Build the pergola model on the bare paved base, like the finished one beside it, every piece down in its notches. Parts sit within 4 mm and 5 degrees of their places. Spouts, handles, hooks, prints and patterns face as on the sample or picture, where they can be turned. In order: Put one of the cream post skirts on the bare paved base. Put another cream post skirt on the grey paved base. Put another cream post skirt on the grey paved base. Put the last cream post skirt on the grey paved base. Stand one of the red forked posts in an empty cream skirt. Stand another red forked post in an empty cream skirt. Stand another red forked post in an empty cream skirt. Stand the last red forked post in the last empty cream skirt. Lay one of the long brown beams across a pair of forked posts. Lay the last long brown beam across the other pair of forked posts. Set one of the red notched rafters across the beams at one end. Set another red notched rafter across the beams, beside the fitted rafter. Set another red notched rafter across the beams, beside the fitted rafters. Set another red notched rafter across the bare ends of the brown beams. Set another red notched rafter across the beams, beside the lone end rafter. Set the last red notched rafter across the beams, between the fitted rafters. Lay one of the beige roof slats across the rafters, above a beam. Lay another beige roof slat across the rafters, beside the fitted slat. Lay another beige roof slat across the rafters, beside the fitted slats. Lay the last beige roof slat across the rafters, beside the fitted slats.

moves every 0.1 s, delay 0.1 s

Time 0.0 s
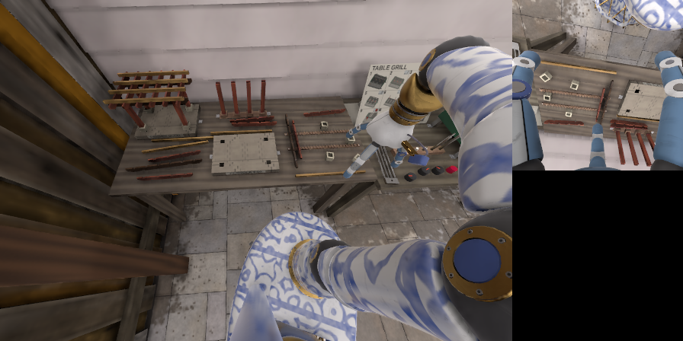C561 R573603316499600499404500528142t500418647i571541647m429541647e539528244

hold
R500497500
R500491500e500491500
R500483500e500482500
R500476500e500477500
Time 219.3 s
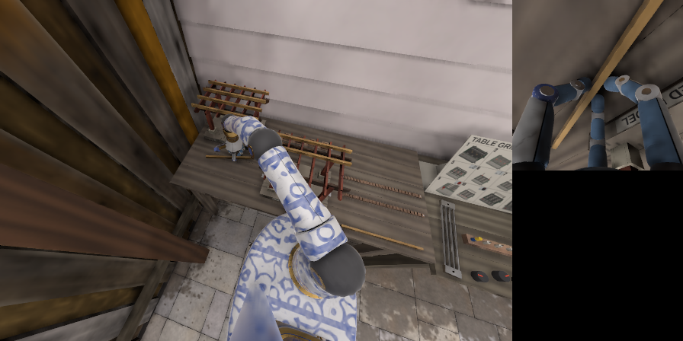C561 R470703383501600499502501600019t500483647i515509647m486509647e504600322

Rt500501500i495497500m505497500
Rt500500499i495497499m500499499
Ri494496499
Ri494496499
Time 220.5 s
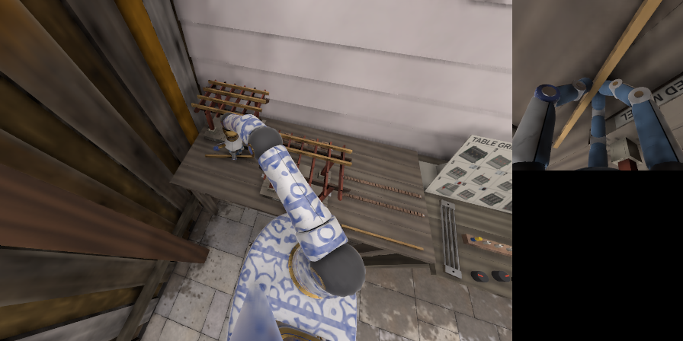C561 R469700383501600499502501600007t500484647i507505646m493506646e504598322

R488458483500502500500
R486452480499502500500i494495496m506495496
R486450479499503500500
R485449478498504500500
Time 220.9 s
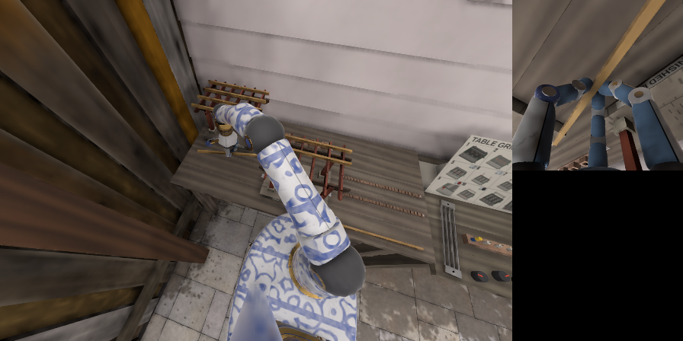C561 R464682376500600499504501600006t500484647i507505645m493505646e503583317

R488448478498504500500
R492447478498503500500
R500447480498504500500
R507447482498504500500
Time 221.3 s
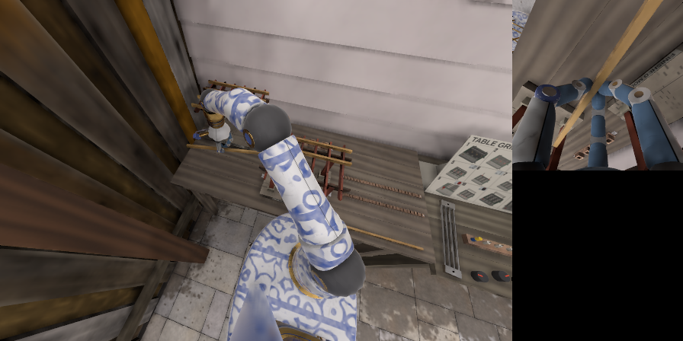C561 R460660366500600497509503600006t500484647i507505645m493505645e503568308

R518451483498504499500
R530457484498503499500
R541467484498504500500
R548477483498504500500
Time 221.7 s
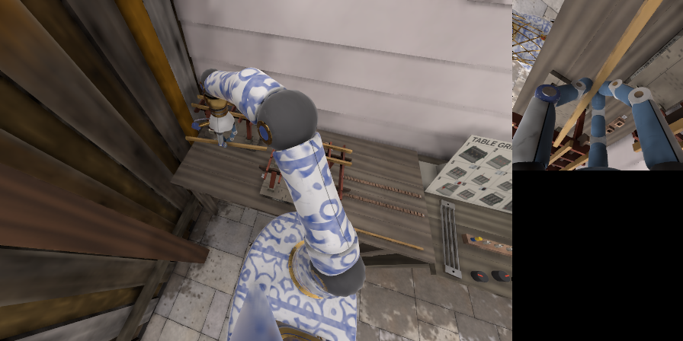C561 R469641359500600496515504599006t500484647i507505645m493505645e511553299

R552485482498504500500
R554491481498503499500
R556495482498503499500
R556496483498504499500
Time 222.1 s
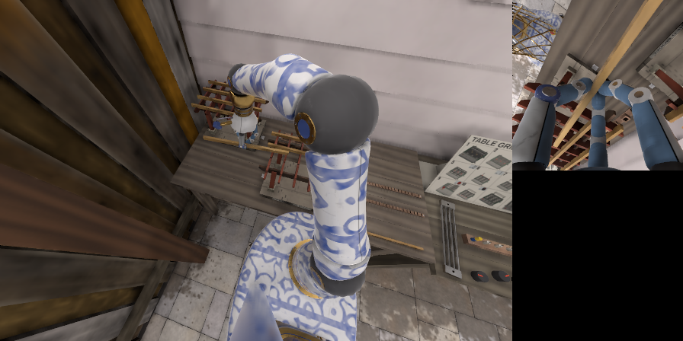C561 R490635352499600494520506598006t500484647i507505645m493505645e523541290

R556497483498504500500
R556496484499504500500
R556496486499503499500
R556496489498503499500
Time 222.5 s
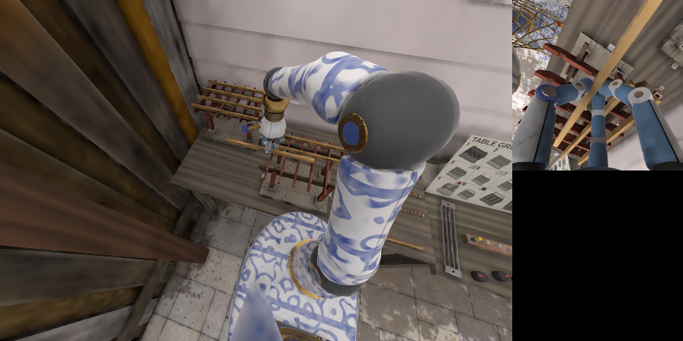C561 R513633345498600493525507596006t500484647i507505645m493505645e533535280

R555502489498503499500
R552510487
R545516485
R536517486
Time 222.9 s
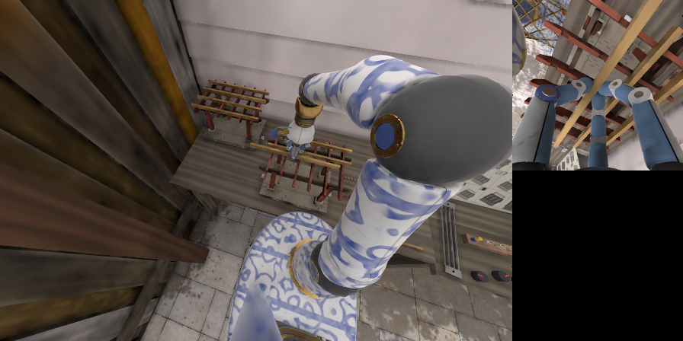C561 R535636340498600491528509596006t500484647i507505645m493505645e539532275

R527515488
R518512491
R511508494
hold
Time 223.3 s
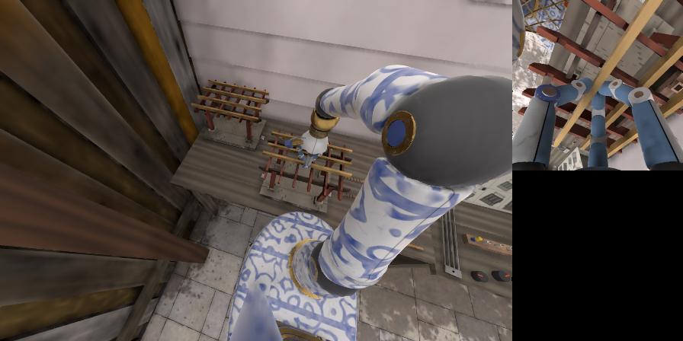C561 R545642335498600491528509596006t500484647i507505645m493505645e542532275

hold
hold
R501502500
R501505500
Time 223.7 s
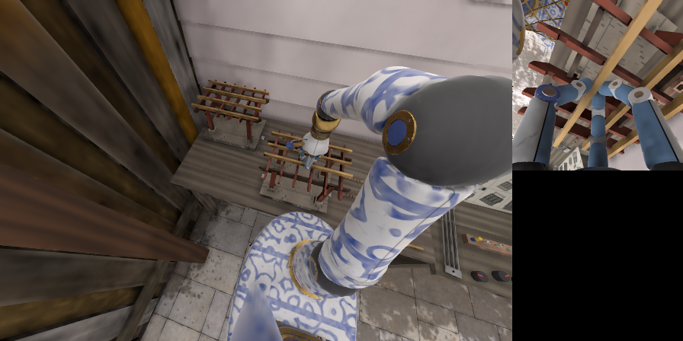C561 R546642335498600491528509596006t500484647i507505645m493505645e542532275

R501507500501500499500
R500507500
R500506500
R500505500
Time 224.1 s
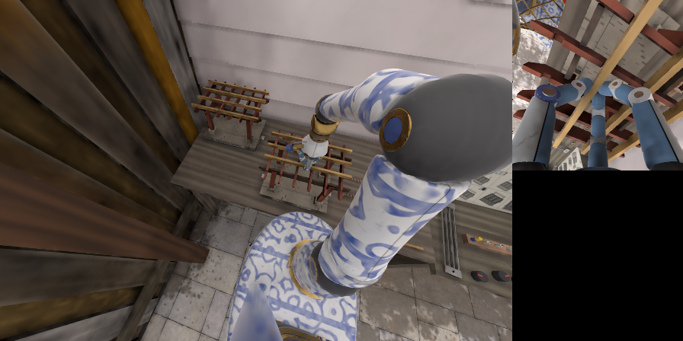C561 R547645335499600492528508596006t500484647i507505645m493505645e542533276

R500503500
hold
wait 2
Rt500505497i498497498m502497498
Rt500500499i505501500m495501500
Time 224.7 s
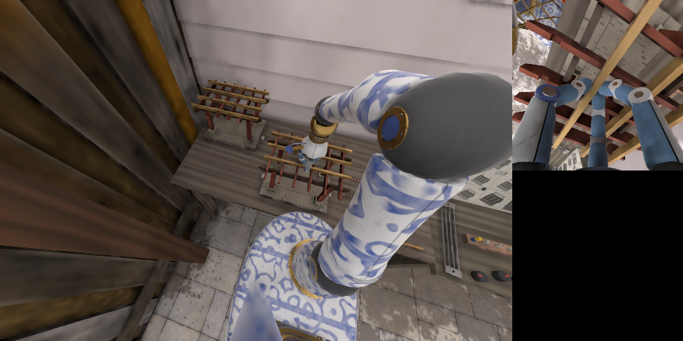C561 R546646335499600492528508596006t500484647i507505645m493505645e542533277

Rt500497499i509504501m491504501
Rt500497500i510504502m490504502
Rm491504501
R500498500m497501500
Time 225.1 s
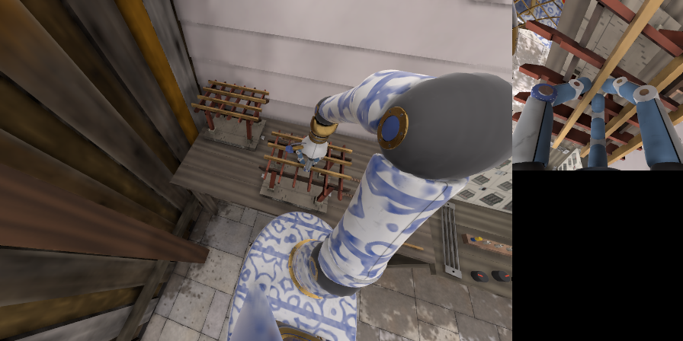C561 R546646335499600492528508596018t500482646i514508646m486508646e542533277

R501490500i501500500
R503481500
R514476500i499500500
R528477500
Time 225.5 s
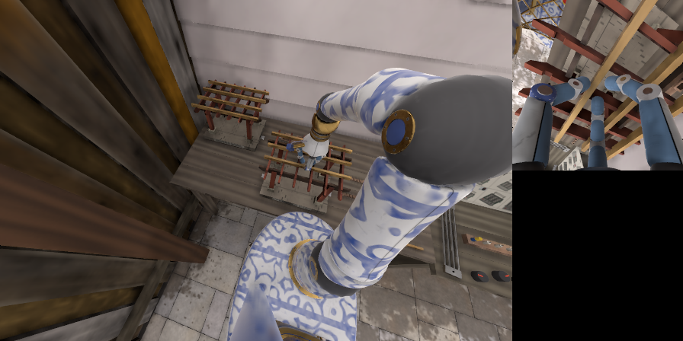C561 R547642335499600492528508596023t500481647i517509647m483510646e542532274

R543485499
R552494498
R556500496
R556503492
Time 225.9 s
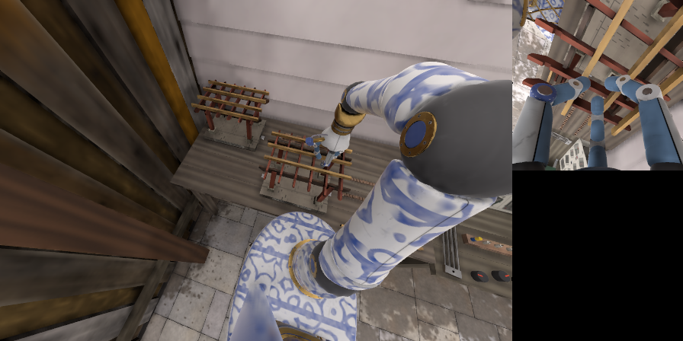C561 R563636335499600492528508596022t500481647i516510647m483509646e546531272

R554504484
R552504478
R549505472
R546505467
